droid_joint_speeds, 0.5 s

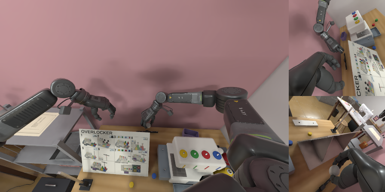R joints 78 50 -102 92 -61 52 107, 420 -179 207, 0 0 -100, -14 99 0, 23, tips 15 26 124, 24 65 126, 6 64 125, -10 41 57, -22 42 52. L joints 77 36 -68 98 99 -74 -31, 432 56 379, -1 2 -100, 1 100 2, 39, tips 15 -20 125, 23 -75 126, 6 -74 125, -10 -40 66, -22 -39 60. Torso joints 399. Base. Camera 73 -29 781, 72 -26 -64, -33 -94 0

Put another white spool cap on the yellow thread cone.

[0.36, 0.10, 0.04, 0.19, 0.10, 0.24, 0.23, 0.91, 0.000, 0.000, 0.000, 0.000, 0.000, 0.000, 0.000, 0.000, 0.000, -0.002, 0.001, -0.001, 0.000, 0.000, 0.000, 0.00, 0.00, 0.00, 0.00, 0.00, 0.00, 0.00, 0.59, 0.000, 0.000, 0.000, 0.000, 0.000, 0.000, 0.000, 0.000, 0.000, 0.000, 0.000, 0.000, 0.000, 0.000, 0.000, -0.001, 0.000, 0.000, 0.000]
